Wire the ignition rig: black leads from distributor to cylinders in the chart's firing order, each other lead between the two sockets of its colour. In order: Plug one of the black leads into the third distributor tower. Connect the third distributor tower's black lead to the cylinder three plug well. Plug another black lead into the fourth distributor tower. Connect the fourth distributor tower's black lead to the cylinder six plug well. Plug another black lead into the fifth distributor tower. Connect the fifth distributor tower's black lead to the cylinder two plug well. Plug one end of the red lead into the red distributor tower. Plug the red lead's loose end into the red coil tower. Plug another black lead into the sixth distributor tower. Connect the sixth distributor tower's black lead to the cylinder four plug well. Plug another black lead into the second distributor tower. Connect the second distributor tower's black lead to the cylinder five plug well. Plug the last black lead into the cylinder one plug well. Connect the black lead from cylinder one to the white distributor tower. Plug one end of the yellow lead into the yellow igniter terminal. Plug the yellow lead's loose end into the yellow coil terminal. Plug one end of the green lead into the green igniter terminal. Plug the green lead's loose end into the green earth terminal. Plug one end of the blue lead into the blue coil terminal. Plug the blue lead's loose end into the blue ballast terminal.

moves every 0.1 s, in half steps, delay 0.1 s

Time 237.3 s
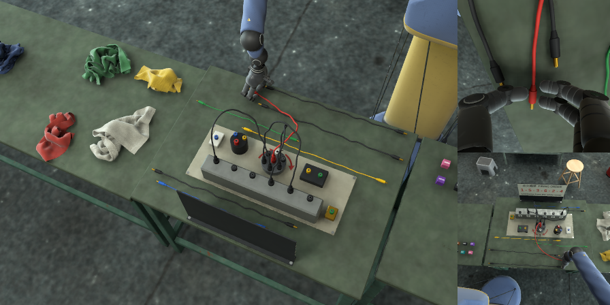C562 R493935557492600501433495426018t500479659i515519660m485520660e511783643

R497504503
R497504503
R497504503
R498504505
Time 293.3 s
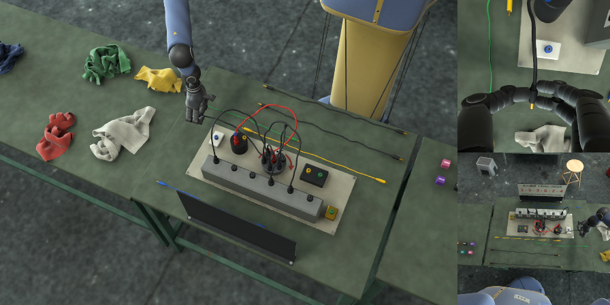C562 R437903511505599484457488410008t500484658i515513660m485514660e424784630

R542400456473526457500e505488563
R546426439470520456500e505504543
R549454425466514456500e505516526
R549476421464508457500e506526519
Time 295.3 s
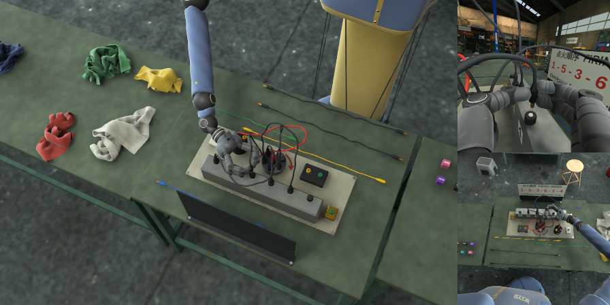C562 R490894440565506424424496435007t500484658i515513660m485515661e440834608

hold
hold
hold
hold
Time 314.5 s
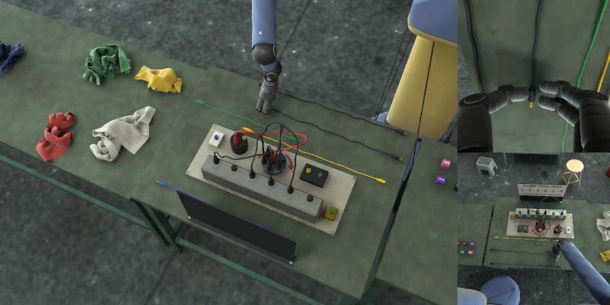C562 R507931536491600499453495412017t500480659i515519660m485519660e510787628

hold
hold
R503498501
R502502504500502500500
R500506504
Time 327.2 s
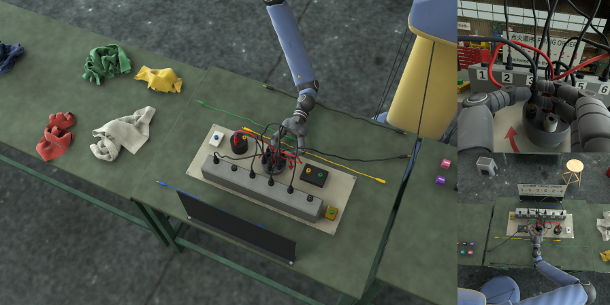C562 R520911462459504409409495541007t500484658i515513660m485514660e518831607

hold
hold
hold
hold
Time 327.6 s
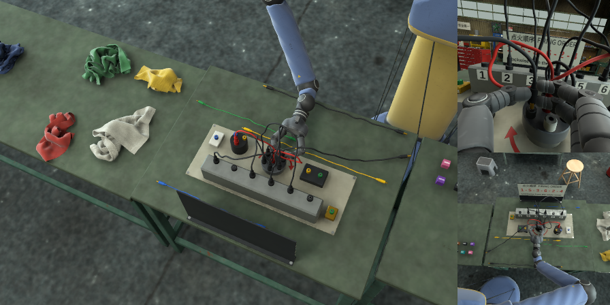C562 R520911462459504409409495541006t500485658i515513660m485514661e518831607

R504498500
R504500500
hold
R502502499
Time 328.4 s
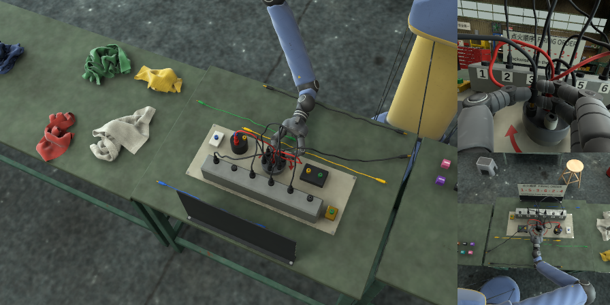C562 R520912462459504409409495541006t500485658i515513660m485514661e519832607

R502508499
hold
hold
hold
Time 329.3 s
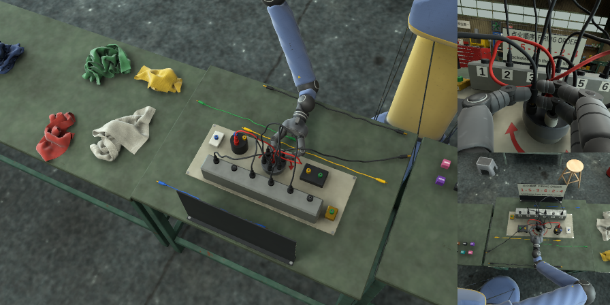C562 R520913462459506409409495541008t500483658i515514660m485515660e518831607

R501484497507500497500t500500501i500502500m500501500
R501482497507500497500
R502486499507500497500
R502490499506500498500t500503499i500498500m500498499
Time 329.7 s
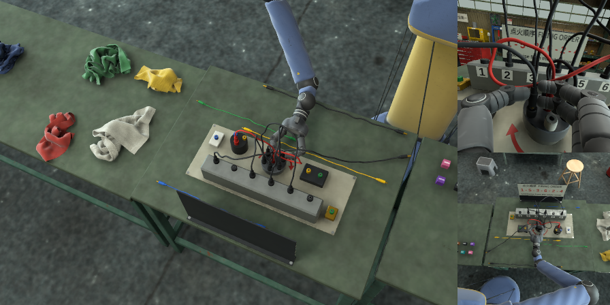C562 R520911462459512410409494541011t500482659i515516660m485516660e517826609

Rt500505497i500497499m500496498
hold
Rt500506497i500497499m500494498
Rt500511494i500492496m500490495
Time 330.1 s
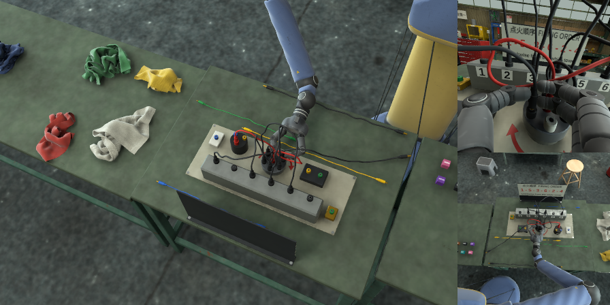C562 R520911461459514410409495541008t500484658i515514659m485516660e516826609

Rt500517489i500487493m500485492
Rt500518489i500487493m500484492
Ri500487493m500484491
hold
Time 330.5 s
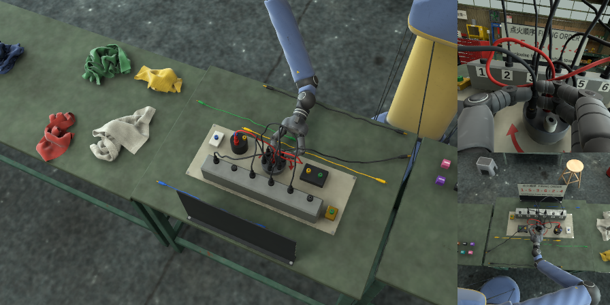C562 R520910461459514410409495541005t500486657i515512658m485515660e516826610

Rt500517489
hold
hold
R503506501
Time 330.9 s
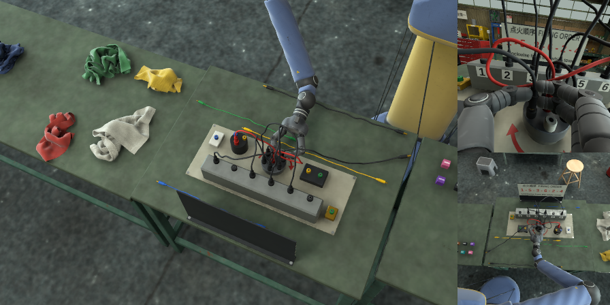C562 R520910462459514410409495541005t500486657i515512658m485515660e516826610

R501514502
R501524502
R503532501
R503536501e503514488
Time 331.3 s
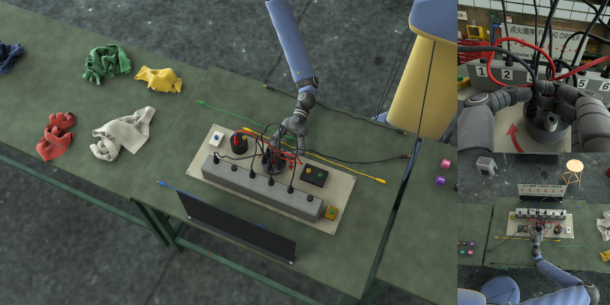C562 R520912461459513410409495541005t500486657i515512658m485515659e517827609

R501534502
hold
R501530502
R501518502
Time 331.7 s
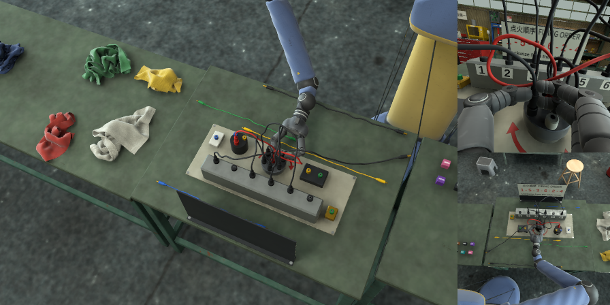C562 R520912461459513410409495541005t500486657i515512658m485515659e517827608

R501508502
R501506502
R501506502
hold
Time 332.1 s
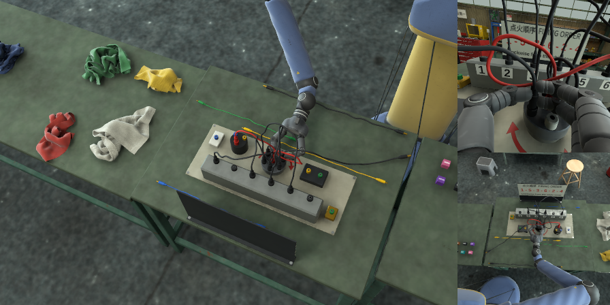C562 R520912461459514410409494541005t500486657i515511658m485515659e516826609

hold
R501504502
R501500502
R501498502
R501496502
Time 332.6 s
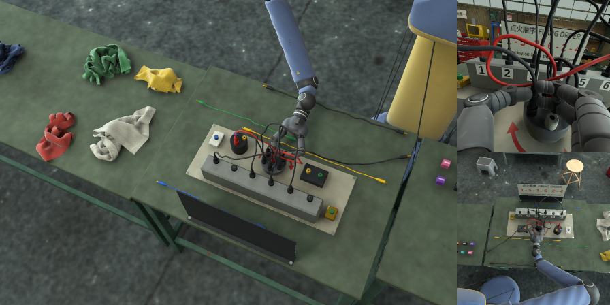C562 R520912461459514410409494541005t500486657i515511658m485515659e516826609

hold
hold
R501502502
R501506502t500517490m500484492
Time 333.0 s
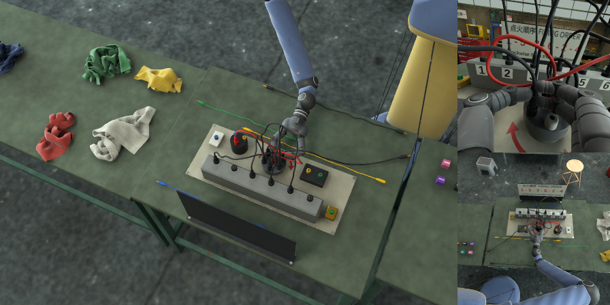C562 R520912461459514410409494541005t500486657i515511658m485515659e517827609

R501504502t500512493i500492496m500488494
R501502502t500502498i500501499m500497498
Rt500494501i500507501m500503500
R501500502t500494501i500508501m500504500
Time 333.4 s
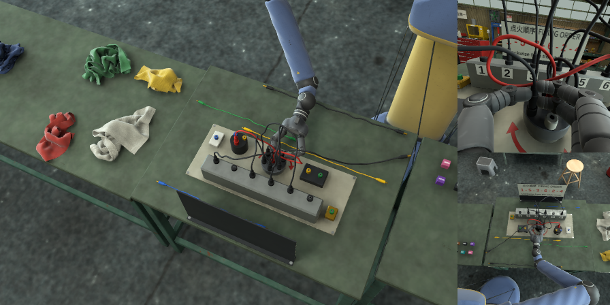C562 R520912462459514410409494541008t500484657i515514658m485516659e517827609

R506496508t500494502i500507502m500504501
R511490517t500496501i500505502
R515486526t500499501
R515486531i500502501
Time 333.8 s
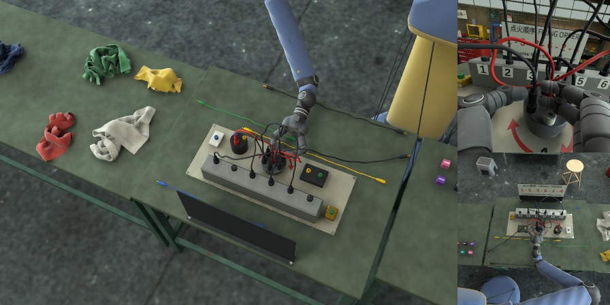C562 R521911465459514410409495541019t500478659i515521660m485519660e517825612

R513490521t500501500i500499500e497490508
hold
R502498499
hold
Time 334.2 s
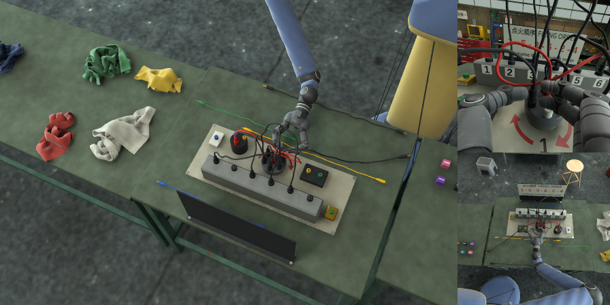C562 R522910467459514410409495541018t500479659i515520660m485519660e516824612

Ri500499500
hold
R503496503
hold
hold
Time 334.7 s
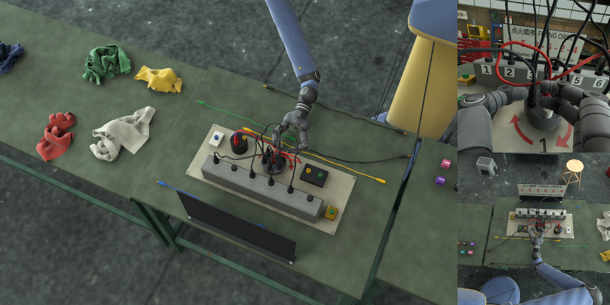C562 R522910468459514410409495541018t500479659i515519660m485519660e516824613

hold
R511490521502500499500
R522482543506500498500
R531474563510498498500
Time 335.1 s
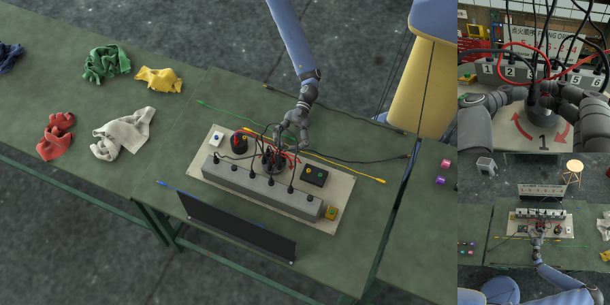C562 R524909472459516410409495541018t500479659i515519660m485519660e516821616

R541472576515498500500
R552474587528494505500e492422562
R559478588543490510500
R559482577551486513500
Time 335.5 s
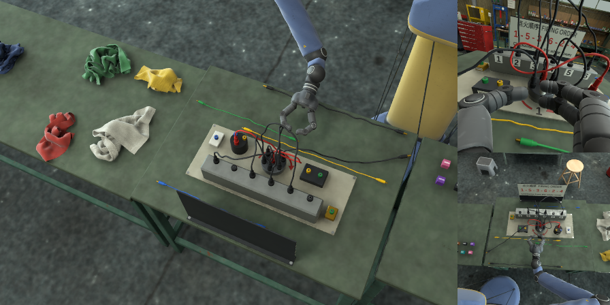C562 R534904490461534414408483535018t500479659i515519660m485519660e515806630

R558490565555480516500
R558494545554470525500
R558498525551464533500
R557500513548458536500
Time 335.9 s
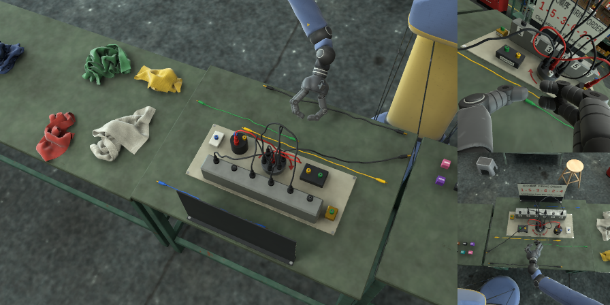C562 R547904501467559426410457506018t500479659i515519660m485519660e514793637

R558500504547452539500
R558502497544448538500
R558502493542446537500
R557502491540444537500e485500465
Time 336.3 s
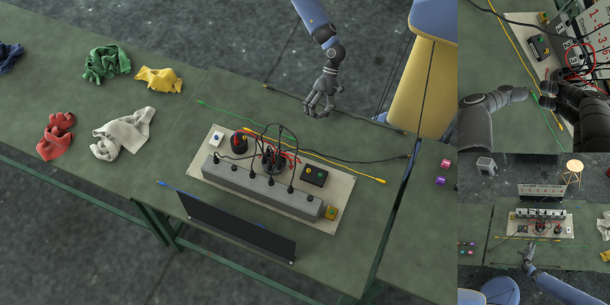C562 R559905501474573437433439457018t500479659i515519660m485519660e513792634

R557502487537440536500
R554504484536438535500
R554506484536440533500
R556504483533438532500
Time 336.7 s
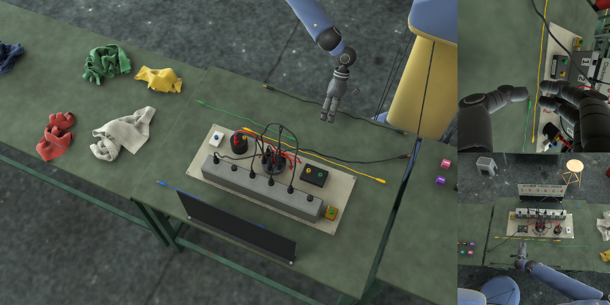C562 R571907499479582447478443421018t500479659i515519660m485519660e509797621

R555504481532434530500
R554504479532432530500e481518367
R553506477532432530500
R553506476531430528500
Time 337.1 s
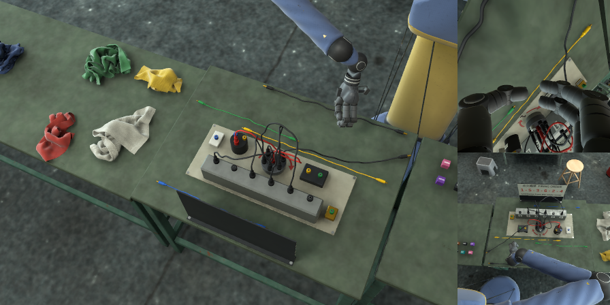C562 R583908495484588456534463413018t500479659i515519660m485519660e506802594

R553504476531430526500
R553504477528428525500e507506362
R555506477527428523500e513502366
R556504474526428520500e518500377
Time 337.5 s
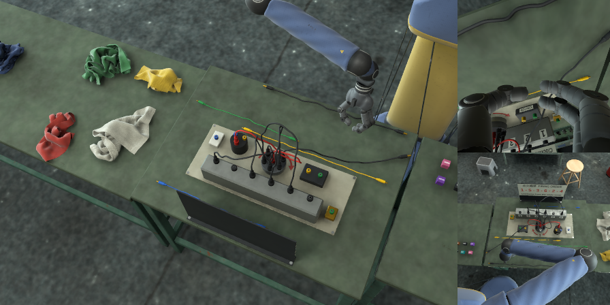C562 R595910490489594467580489441018t500479659i515519660m485519660e508805564

R556506474523426518500e522500388
R554506475522424517500
R555504477521424515500
R555506477521426513500
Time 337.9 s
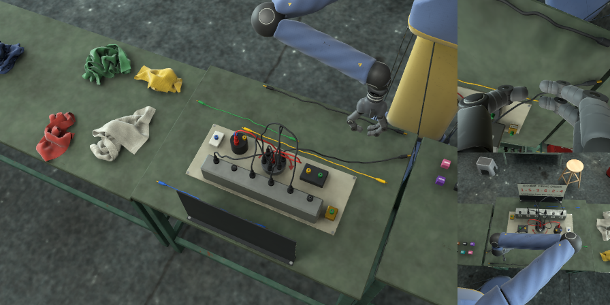C562 R606911485493597477600506494018t500479659i515519660m485519660e514806540

R555508477520424511500
R555508477518422507500e528500434
R555508477515424505500e532494437
R555508477514426503500e531460419
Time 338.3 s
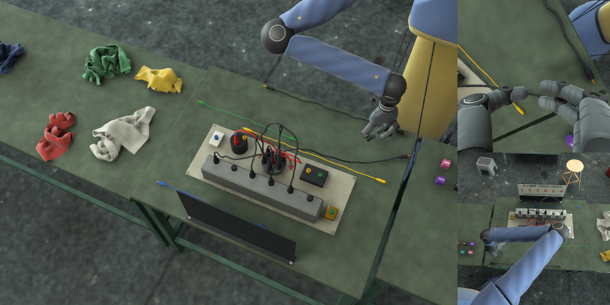C562 R618914480497599487585509552018t500479659i515519660m485519660e522806522

R554508479513426501500e535430407
R553510477513424501500e533454423
R553512477514422498500e531488445
R552516478513422495500e532506458
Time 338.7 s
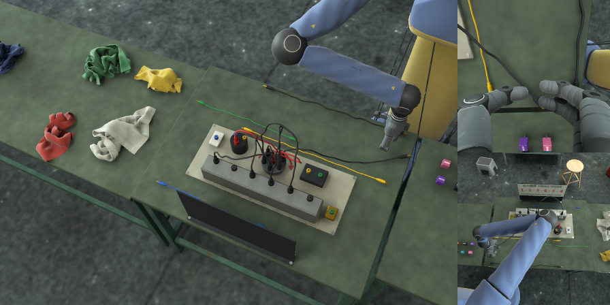C562 R630917475501600498542502591018t500479659i515519660m485520660e531797503

R551518476510424493500e531508461
R544530481508434492500e528514469
R533544486504448494500
R521548493502468495500
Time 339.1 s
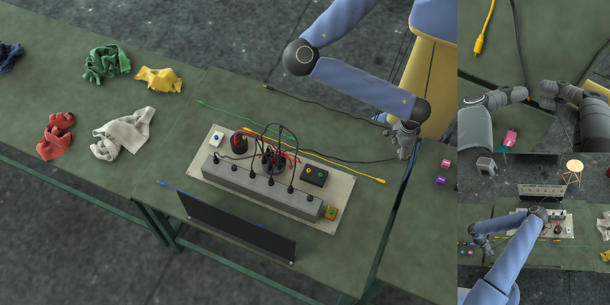C562 R639924471505600505493495600018t500479659i515519660m485519660e539800494

R509544501501488497500
R503530503
R501510502498500501500
hold
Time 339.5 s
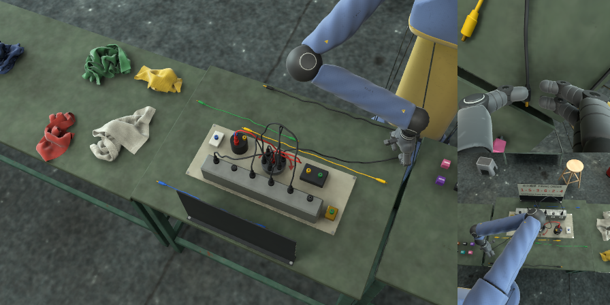C562 R640931471506600506487494599018t500479659i515519660m485519660e540805495

hold
hold
R506498498500498500500
R506500493500494500500
R507502491500492500500
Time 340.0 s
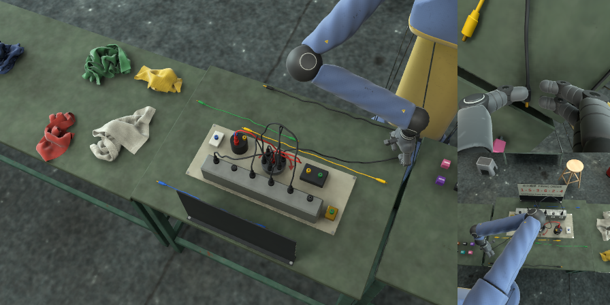C562 R640931470506600506486495599018t500479659i515519660m485519660e541805494

R508504492500492500500
R508504492500492500500
R508502492500492500500
R508502492500492500500
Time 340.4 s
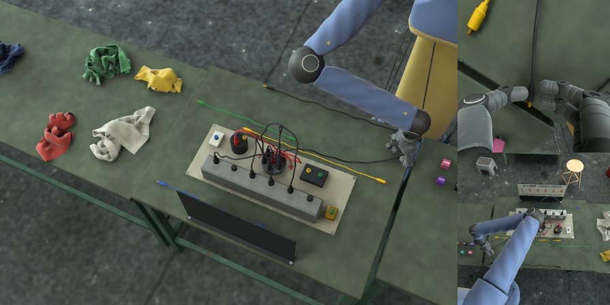C562 R641932468505600507479495598018t500479659i515519660m485519660e542806492

R508502492500492500500
R507504497
R507506501
R508506503
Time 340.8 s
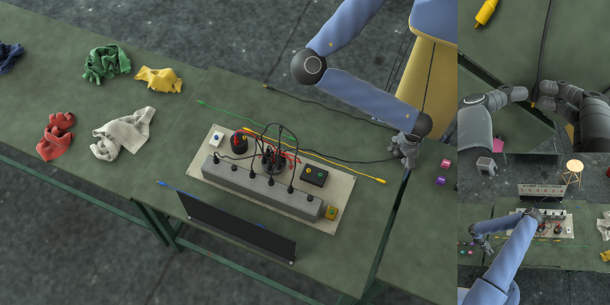C562 R642934467505600507475494597018t500479659i515519660m485519660e544806491

R510504502
R510506502
R508506503
R508506503
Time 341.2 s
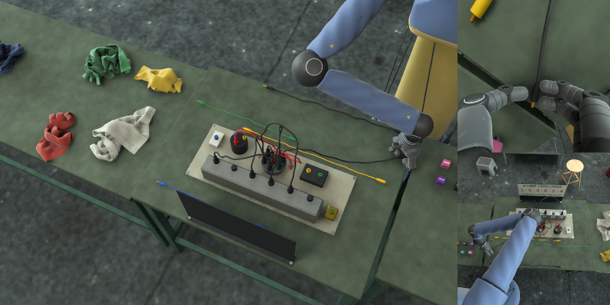C562 R644935468505600507475494597018t500479659i515519660m485519660e545808490

R508506503
R508506503
R503498501
hold
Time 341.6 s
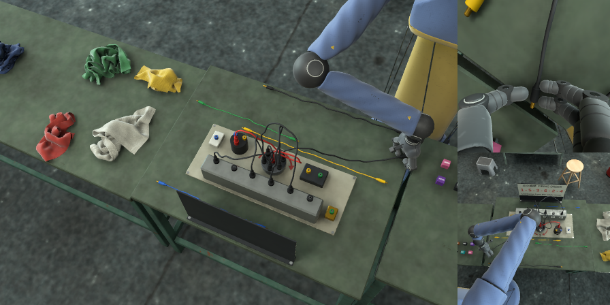C562 R645936468505600507475495597017t500480658i515519660m485519660e545809490

hold
hold
hold
hold
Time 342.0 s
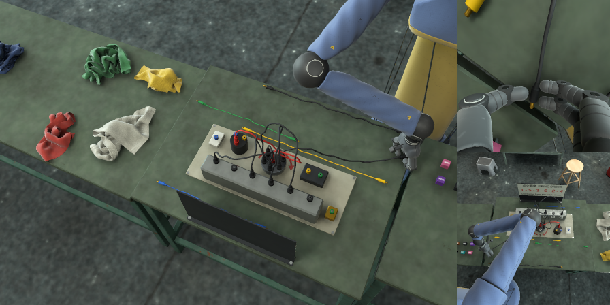C562 R645936468505600507475495597017t500479659i515519660m485519660e545809490

R502500499
R502502499
hold
hold
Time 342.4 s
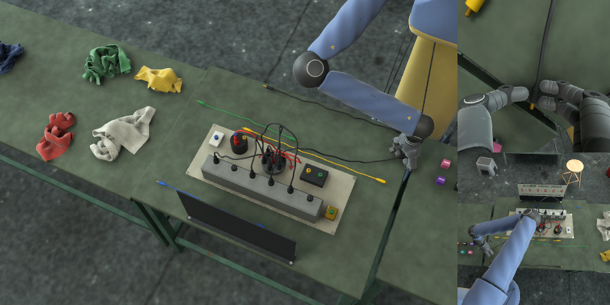C562 R645936468505600507475495597017t500480658i515519660m485519660e545809490

R503500501t500504500i500495500m500495500
R503498501
Rt500504500i500499500m500495500
Rt500503501i500502500m500494500
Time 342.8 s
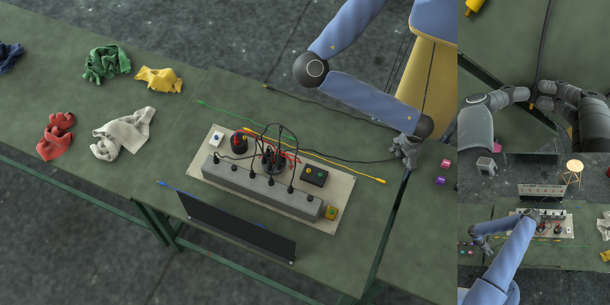C562 R644936468505600507475495597010t500483658i515516660m485515661e545809490

R503498501t500499500i500499500m500499500
Rt500502498i500495498m500497498
Rt500505496i500492497m500495496
Rt500508495i500493497m500493496
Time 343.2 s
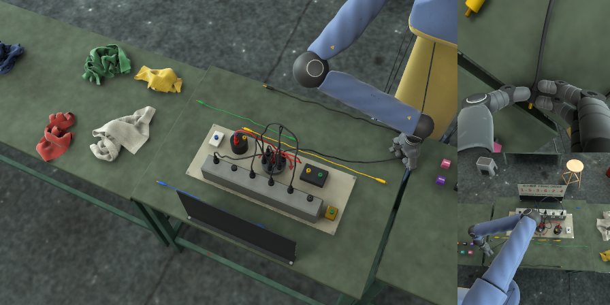C562 R645936468505600507475495597008t500483658i515515660m485514660e545809490

Rt500508496i500492497m500493496
hold
hold
Rt500508496m500493497
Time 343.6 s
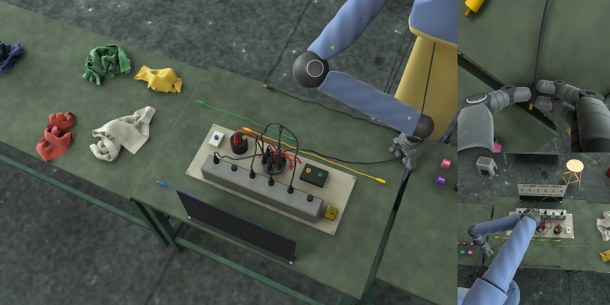C562 R644936468505600507475495597007t500484658i515514660m485513660e545809490

hold
hold
R502500499
hold
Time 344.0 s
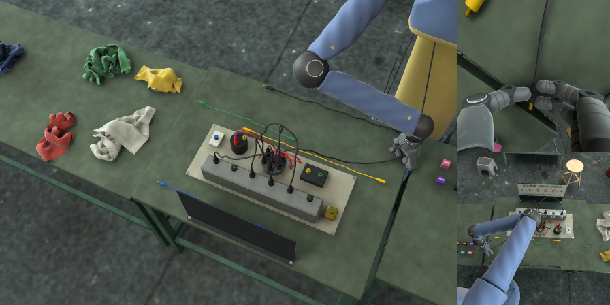C562 R644936468505600507475495597007t500484658i515514660m485513660e545809490

R503498501
hold
R503488501
R503468501
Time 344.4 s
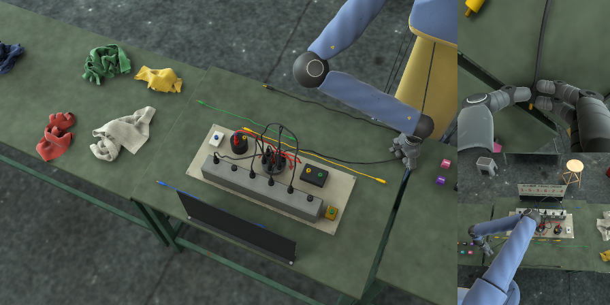C562 R645936468505600507475495597007t500484658i515514660m485513660e545808490

R496446502499508498500
R487428505499522498500
R475428513498542496500
R461438521498562494500
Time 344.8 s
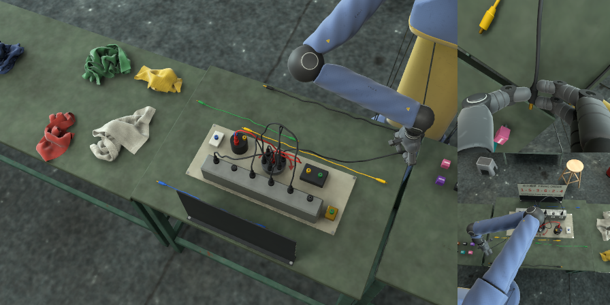C562 R641922469508600504493496600007t500484658i515514660m485513660e538801496

R450448526498574490500e419478602
R442456527499578487500e414482621
R436462529501574487500e418466624
R435470532500564485500e428440617
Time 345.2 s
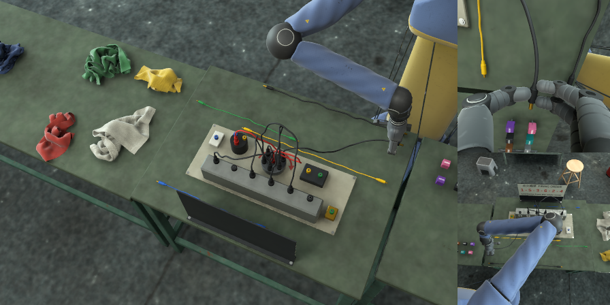C562 R628912475517599496547495588007t500484658i515514660m485513660e520795519

R434472530500558485500e433446628
R434474530502552484500e440474645
R433476531501548482500e448486659
R432476533501548482500
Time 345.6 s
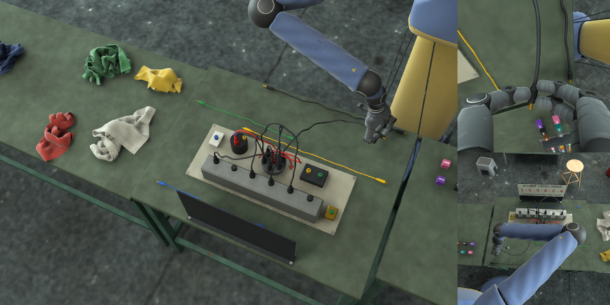C562 R613907481526596488578487561007t500484658i515514660m485513660e507787549

R430478534503546481500
R427480533505544481500e477466646
R425478532504544479500e483442640
R421476534504544479500e493448642
